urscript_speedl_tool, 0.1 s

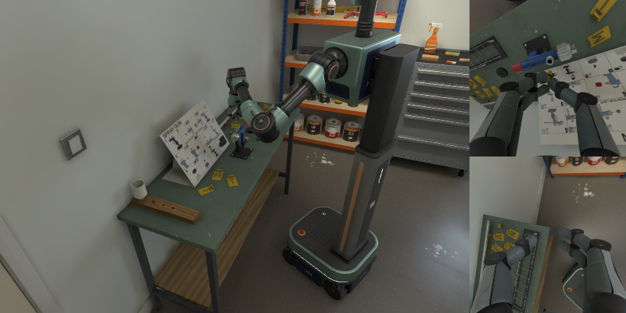R 501 717 1946, -19 86 47, 94 29 -15, 33, tips 0 -26 145, 12 25 147, -12 24 147. L -20 719 1388, -5 98 20, -74 9 -66, 0, tips 0 9 146, 12 -8 147, -12 -5 146. Base. Camera 979, -2 57 82, 100 3 0

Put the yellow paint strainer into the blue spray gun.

speedl(in_tool([0.000, 0.000, 0.000, 0.00, 0.00, 0.00]), a=5) # right
rq_move(187) # right
set_thumb([0.000, 0.000, 0.000]) # right
set_index([0.000, 0.000, 0.000]) # right
set_middle([0.000, 0.000, 0.000]) # right
speedl(in_tool([0.039, -0.012, 0.066, 0.12, 0.16, -0.04]), a=5) # left
rq_move(255) # left
set_thumb([0.000, 0.000, 0.000]) # left
set_index([0.000, 0.000, 0.000]) # left
set_middle([0.000, 0.000, 0.000]) # left
set_base([0.000, 0.000, 0.00])
